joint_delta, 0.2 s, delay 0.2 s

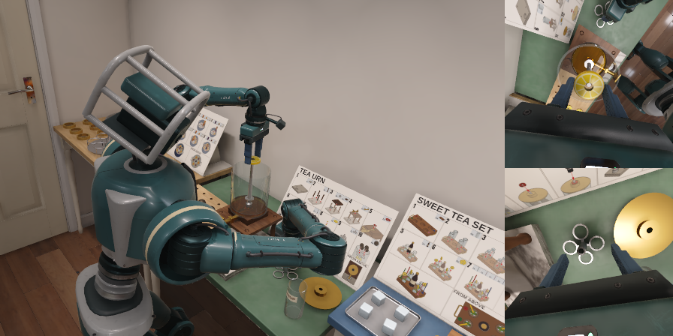R joints 84 25 -101 94 76 -72 60, 483 -66 77, 14 4 -99, 21 -98 -1, 80. L joints 118 35 -90 98 -65 102 3, 423 130 377, 1 0 -100, -89 -46 -1, 52. Torso joints 357. Base. Camera -192 -808 907, 49 74 -45, 85 -52 7

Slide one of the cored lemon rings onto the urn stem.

L461516483544463458514498
